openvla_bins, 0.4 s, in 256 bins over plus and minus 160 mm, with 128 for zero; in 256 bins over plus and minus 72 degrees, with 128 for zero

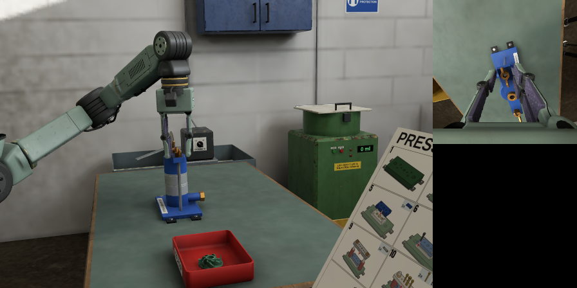R -93 13 1060, 3 98 18, -100 3 5, 34. Base. Camera 370, -3 -98 -18

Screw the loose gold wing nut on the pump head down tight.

125 106 130 128 124 127 72 128 128 128
